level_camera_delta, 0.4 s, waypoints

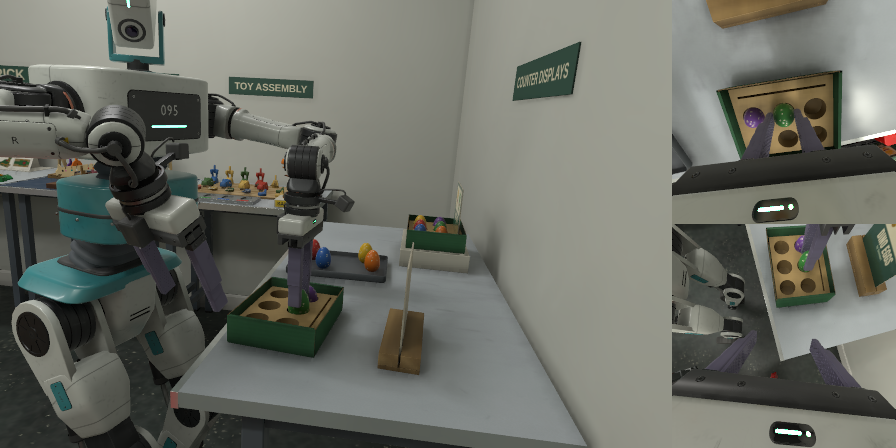R -204 279 663, 21 91 37, 87 0 -50, 100. L -53 354 851, 0 100 0, -25 0 -97, 38. Base. Camera 1200, 1 24 97, 100 -5 0

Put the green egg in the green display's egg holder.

R500500500500500500500 L500516500500500499510
